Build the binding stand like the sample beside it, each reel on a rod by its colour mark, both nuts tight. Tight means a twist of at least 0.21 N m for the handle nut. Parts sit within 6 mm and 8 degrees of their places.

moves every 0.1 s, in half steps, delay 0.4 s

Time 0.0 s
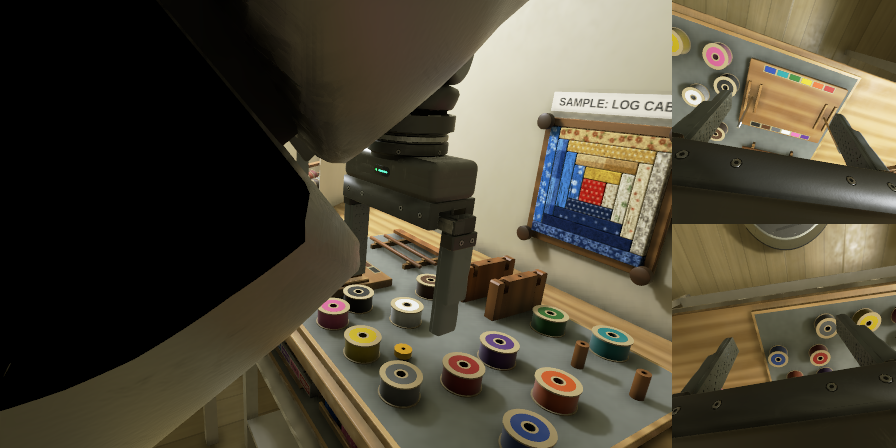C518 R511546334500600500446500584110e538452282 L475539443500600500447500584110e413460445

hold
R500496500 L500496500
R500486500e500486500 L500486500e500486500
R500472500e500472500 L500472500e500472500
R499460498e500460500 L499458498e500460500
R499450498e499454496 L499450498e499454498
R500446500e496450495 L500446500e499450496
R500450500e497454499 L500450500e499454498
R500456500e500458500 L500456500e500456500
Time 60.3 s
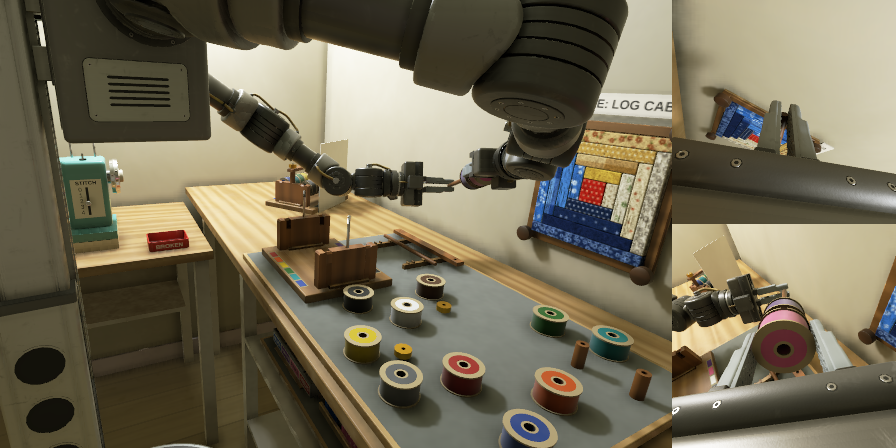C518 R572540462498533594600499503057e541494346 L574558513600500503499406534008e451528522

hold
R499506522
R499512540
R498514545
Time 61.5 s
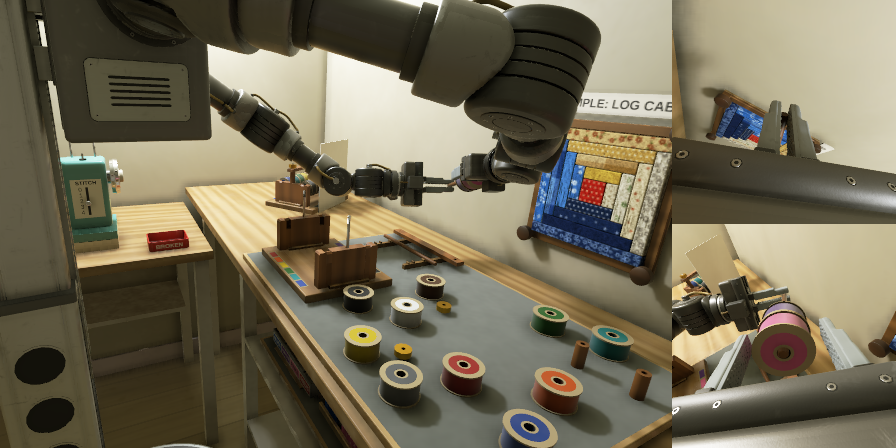C518 R572544472498533594600499502076e542497355 L574558513600500503499406534008e451528522

hold
hold
R499492471496500499500
R495486442489500499500
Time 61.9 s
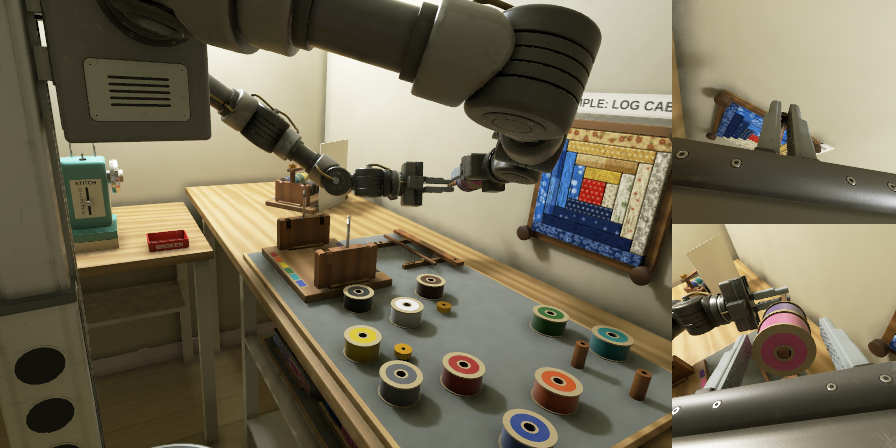C518 R572544472498533594600499502076e542497355 L574558513600500503499406534008e451528522

R486494420478500499500e493448437
R468512418468500500500e494442445
R457528422461500498500
R450540428458498500500
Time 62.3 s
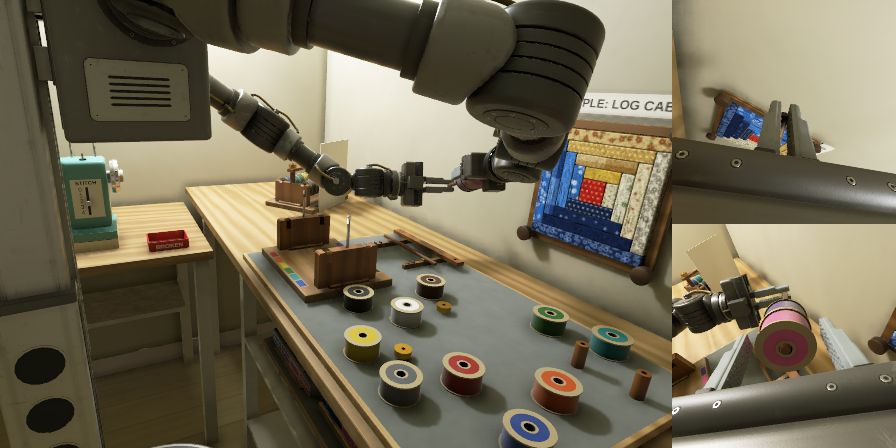C518 R572543469498535594600499502076e542497353 L574558513600500503499406534008e451528522

R449546435458498500500
R447548436458500500500
R443550437458500500500
R445552438460500499500
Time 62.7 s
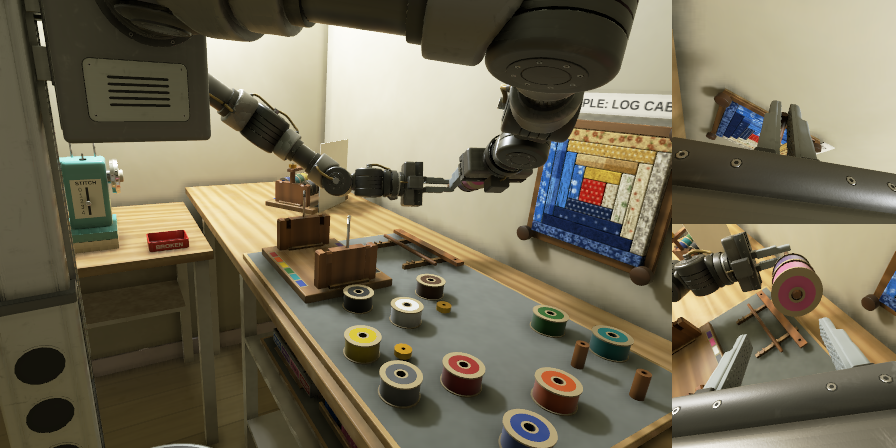C518 R566546452499555584600499502076e540486341 L574558513600500503499406534008e451528522

R444554441460498501500
R445558443458498501500
R446558446458500500500
R446560446460500499500e515492545
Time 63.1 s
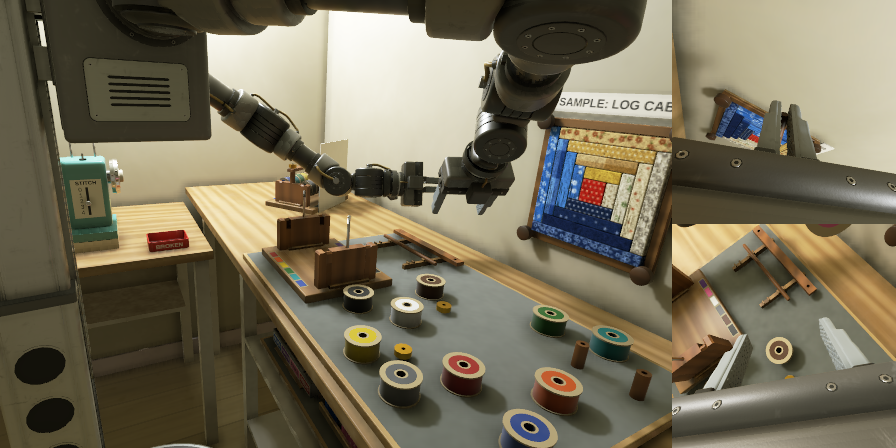C518 R555556439499577564600499503076e540481338 L574558513600500503499406534008e451528522

R449560448460500499500
R451564449458498500500
R456568456460498501500
R462568462462500500500
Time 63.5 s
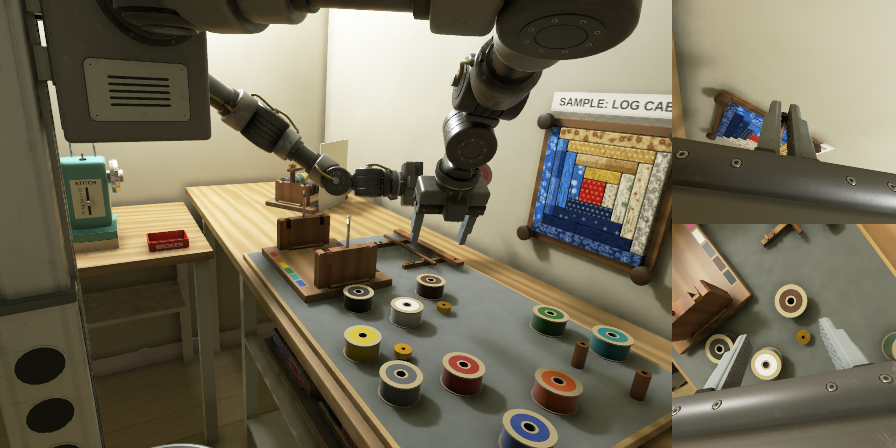C518 R544567427500592540600499503076e541479342 L574558513600500503499406534008e451528522

R474556473470500499500
R484540484478500499500
R494522494489500499500
hold
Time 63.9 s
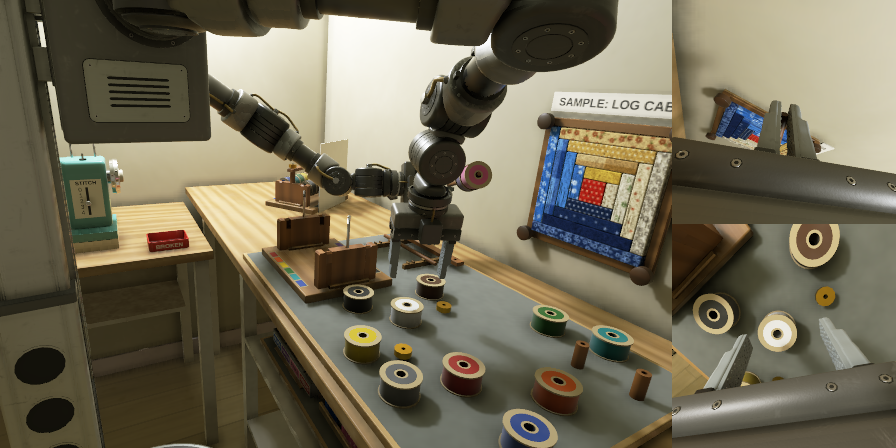C518 R534581417500599513600500504076e544480354 L574558513600500503499406534008e451528522

hold
hold
R500524500
R499548498
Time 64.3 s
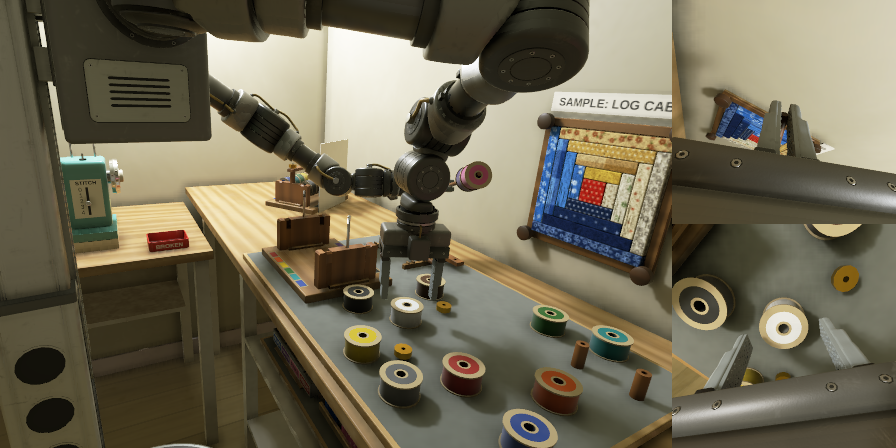C518 R532588415500600500600500504076e545485365 L574558513600500503499406534008e451528522

R499556498498500501500
R500542500500500500470
R500524500
R498510501
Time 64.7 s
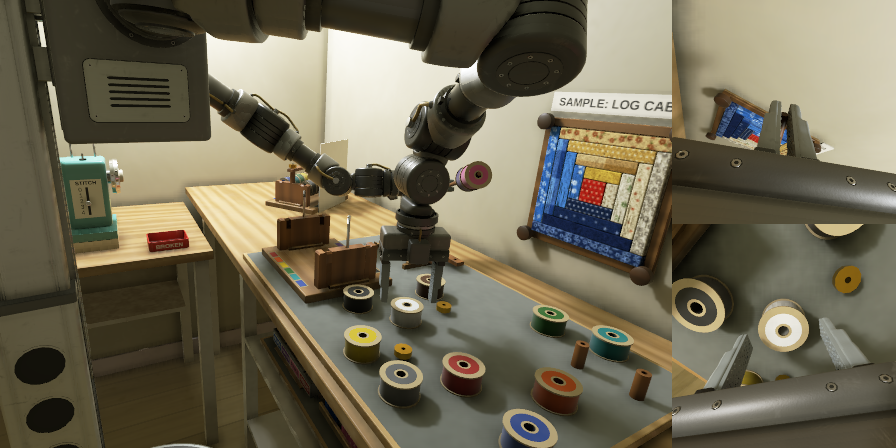C518 R532591414500600500600500504076e545486365 L574558513600500503499406534008e451528522

R500502500
hold
hold
hold
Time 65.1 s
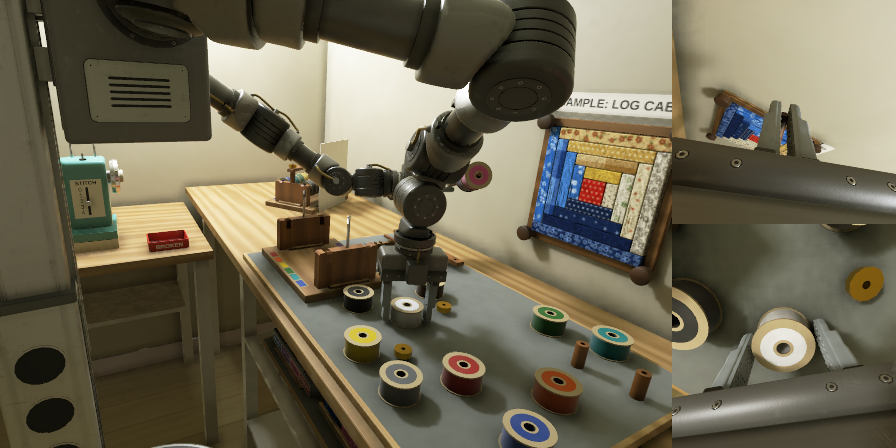C518 R532599414500600500600500504057e544493367 L574558513600500503499406534008e451528522

hold
R501474504506500500500
R507446508515500499500
R518424517527500499500e498454431
R529422522534500501500e492456414
R537422530539502502500e486464410
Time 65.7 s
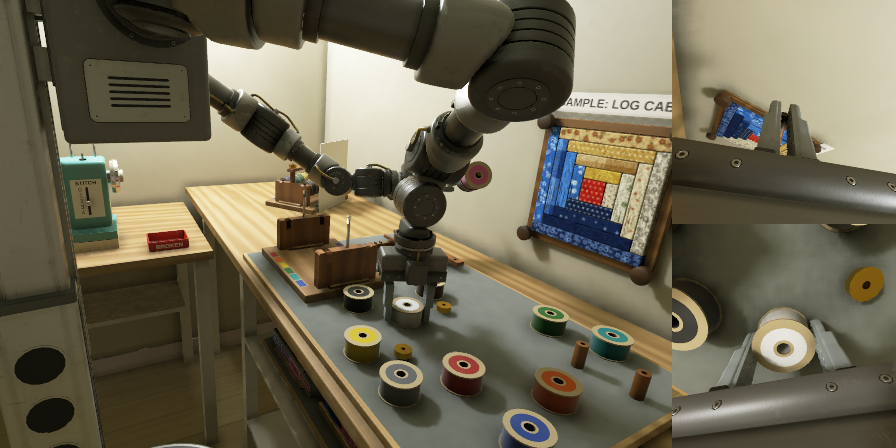C518 R532599414500600500600500504057e544493367 L574558513600500503499406534008e451528522

R543424534540502501500e482472415
R549426538540500501500e480482429
R549428540540500501500
R551428540540500499500
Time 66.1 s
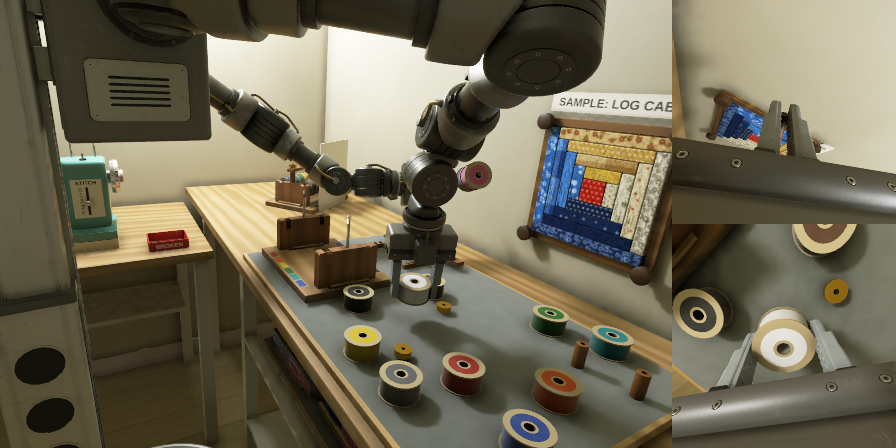C518 R536584418500598519600499504057e543483350 L574558513600500503499406534008e451528522

R551430540540500499500
R553432543540502501500
R553434545540502501500
R551434546540500501500
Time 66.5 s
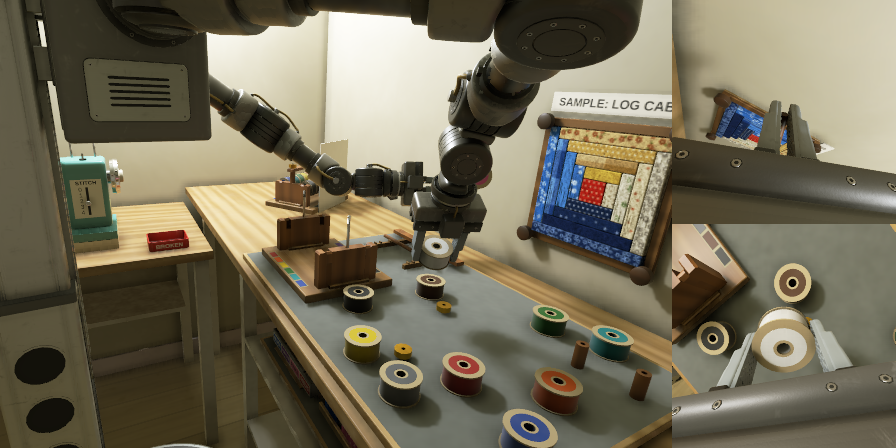C518 R545571425499590543600500503057e540481340 L574558513600500503499406534008e451528522

R554434547540500499500
R553438552540502501500
R551442557540502501500
R548448562539500502500
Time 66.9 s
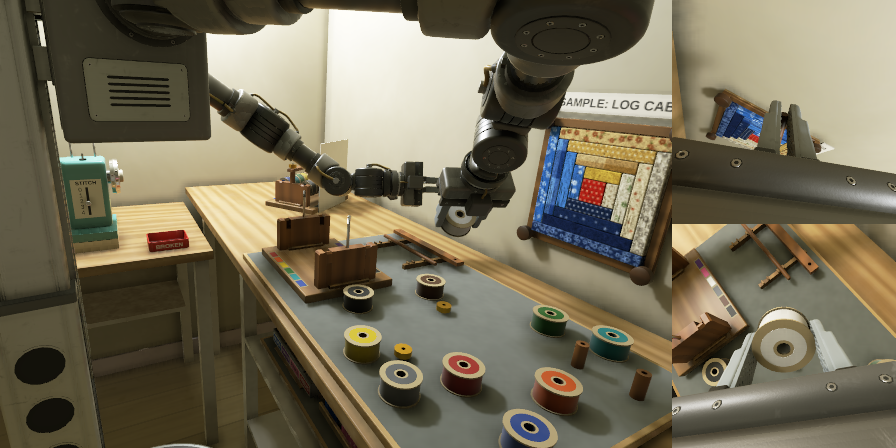C518 R555557434499575566600499502057e537481332 L574558513600500503499406534008e451528522

R543458564536500501500e513526538
R527474556530500501500
R514490542521502499500
R503498522
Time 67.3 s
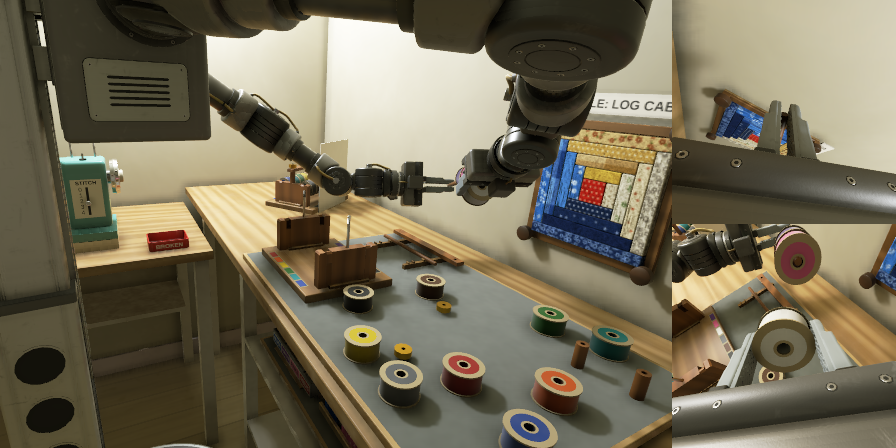C518 R566544444499554584600500502057e537485333 L574558513600500503499406534008e451528522

R500500506
R498498501502500499500
hold
hold
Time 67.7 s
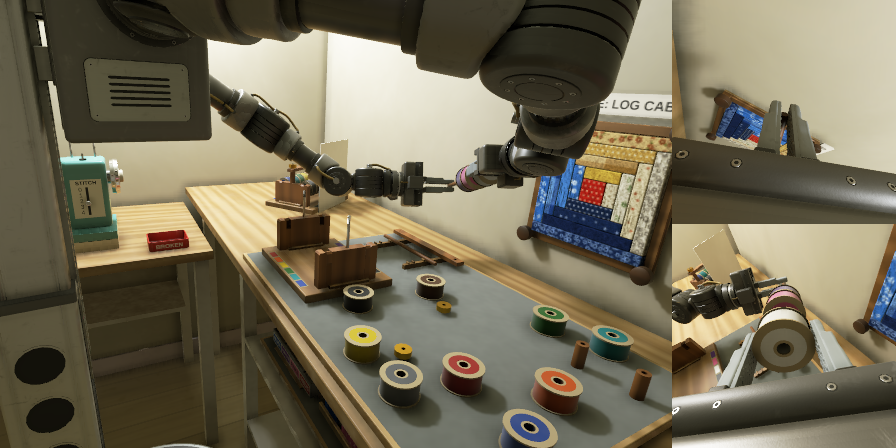C518 R573538456498534594600500502057e539491341 L574558513600500503499406534008e451528522

R500500500
R499504511
R498512532498500501500
R497516541
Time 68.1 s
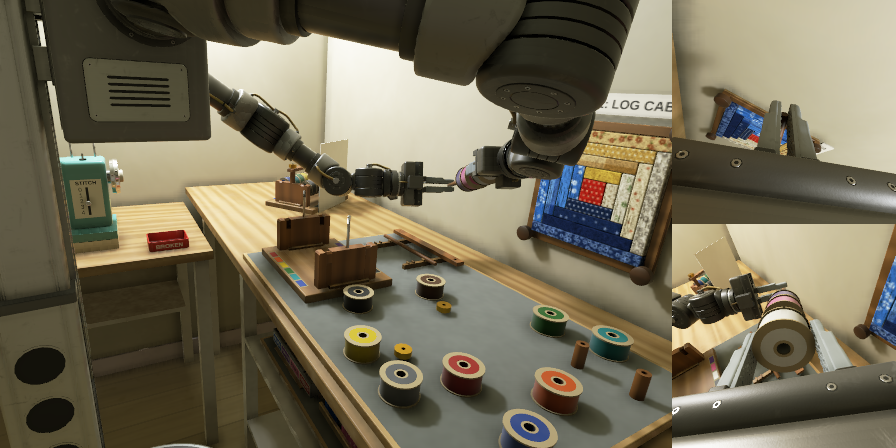C518 R572538456499533594600499502057e539491341 L574558513600500503499406534008e451528522

R499512534
R499506517
R499500504
hold
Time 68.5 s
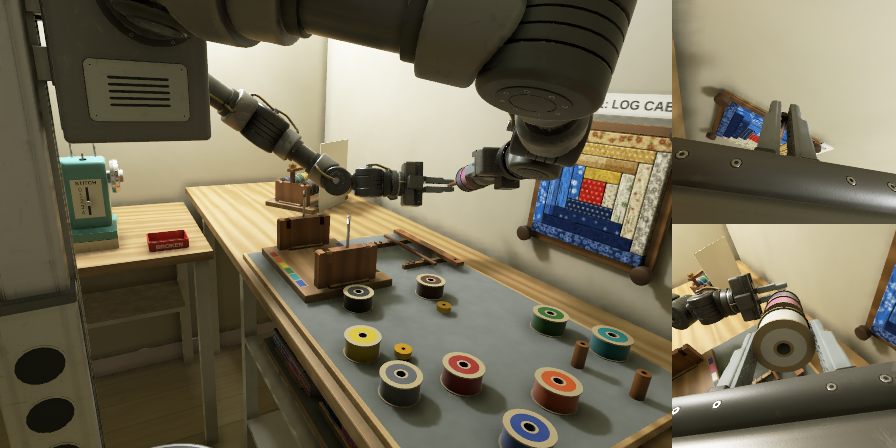C518 R572540460498533594600500502057e541493345 L574558513600500503499406534008e451528522

hold
hold
R499506523
R500514542
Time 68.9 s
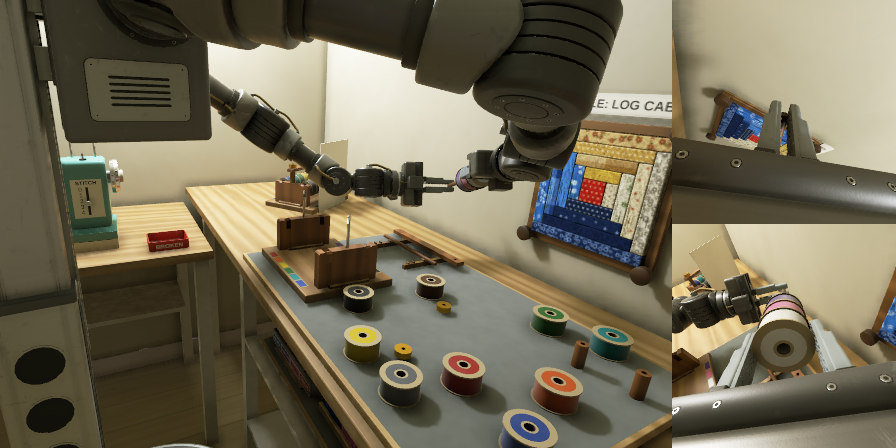C518 R572541464499534594600500502057e541493347 L574558513600500503499406534008e451528522

R498516545
R499512534500500500519
R499506517
R499502504
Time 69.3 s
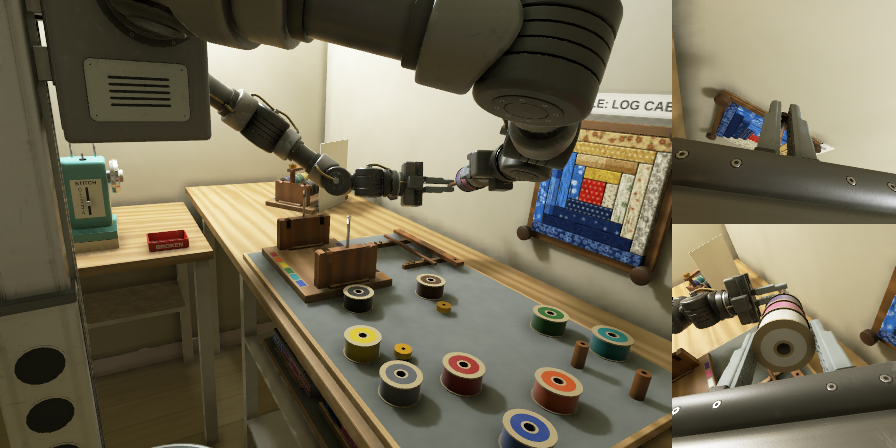C518 R572542466498534594600500502057e542495351 L574558513600500503499406534008e451528522

hold
hold
hold
hold
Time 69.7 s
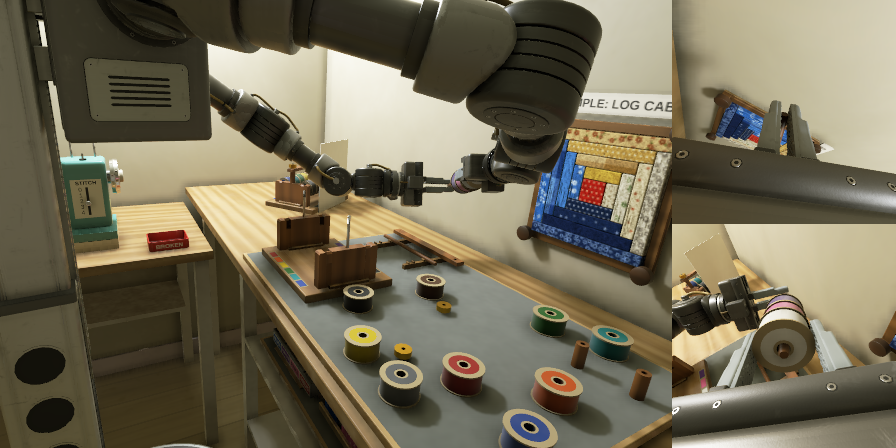C518 R572544472498534594600500502063e542496355 L574558513600500503499406534008e451528522

hold
hold
R497492467496500499500
R495486434491500499500
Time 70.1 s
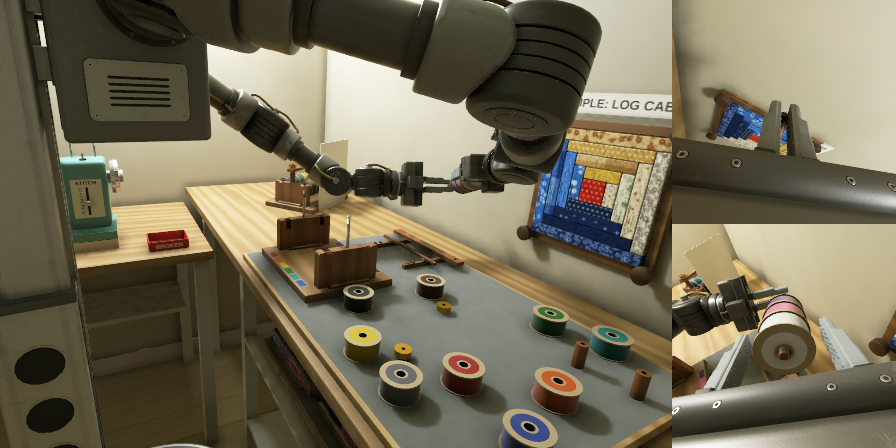C518 R572544472498534594600500502076e542496355 L574558513600500503499406534008e451528522

R482494403480500498500
R464508392470500499500
R452522388466500499500
R448530391464498499500
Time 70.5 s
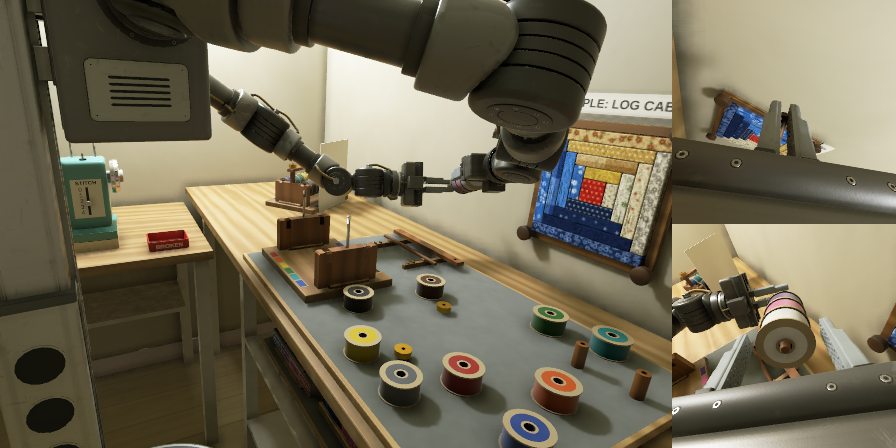C518 R572543468499536593600500502076e542495353 L574558513600500503499406534008e451528522

R445538394462498500500
R445538394462498500500e475466445
R443542395464498499500e475470449
R443542393464500499500
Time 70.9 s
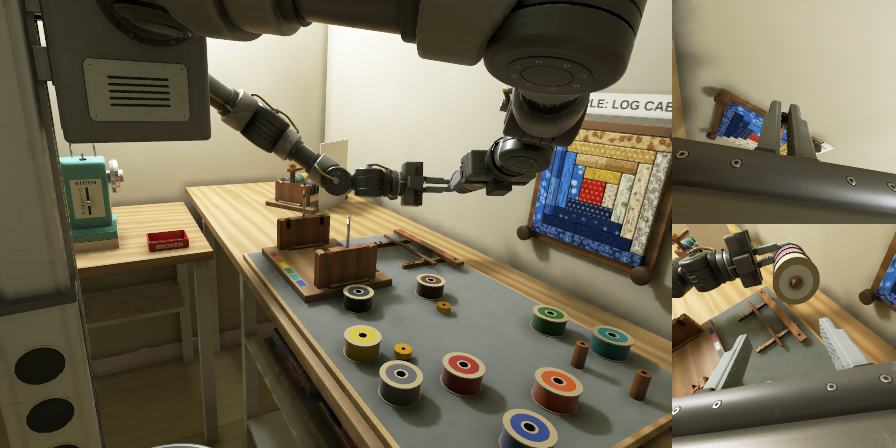C518 R565546446500553585600499501076e539486336 L574558513600500503499406534008e451528522

R441544393462500500500
R442544397462498500500
R442548397462498500500
R442550397462500500500
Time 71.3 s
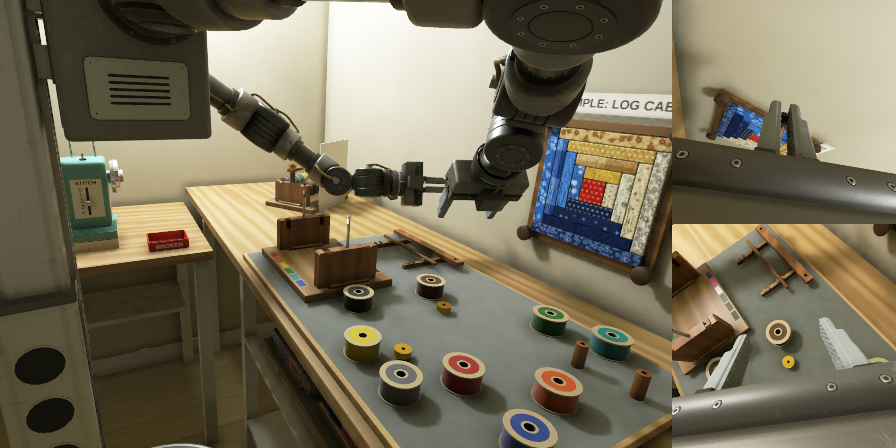C518 R554554425499573569600499502076e533480324 L574558513600500503499406534008e451527522

R441550395462500500500
R441552395462498500500
R443554399462498500500e493504492
R444558403462500500500e500506500
